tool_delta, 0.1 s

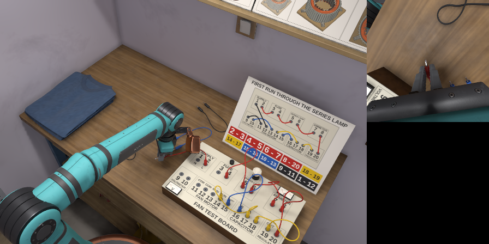R -97 1100 788, -18 98 -5, -25 0 97, 10. Camera 1153, 0 75 66, 100 1 0

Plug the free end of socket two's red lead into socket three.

R499498492500497499490
